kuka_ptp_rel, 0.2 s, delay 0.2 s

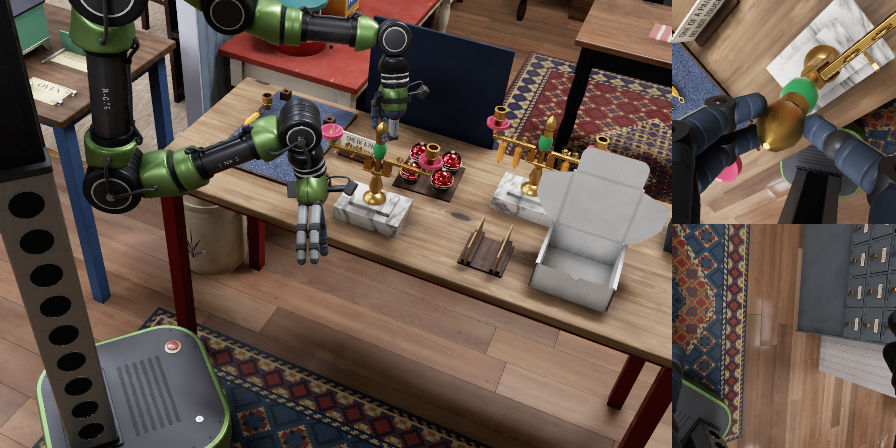R joints 21 -13 128 0 -103 100, 344 -413 286, -17 -61 -77, -51 -62 60, 126, tips 0 -75 146, 12 74 147, -12 74 147. L joints -27 49 39 21 -81 107, 661 -71 260, 4 31 -95, -13 -94 -31, 22, tips 0 20 144, 12 -19 146, -12 -20 146. Torso joints 800. Base. Camera -79 -1304 1221, 34 67 -66, 91 -42 5

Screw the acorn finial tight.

R: PTP_REL {A1 -0.03, A2 0.05, A3 -0.06, A4 -0.01, A5 -0.01, A6 0.03}
L: PTP_REL {A1 0.12, A2 -0.22, A3 0.37, A4 -4.67, A5 -8.61, A6 -24.24}
L: GRIP(7.8)
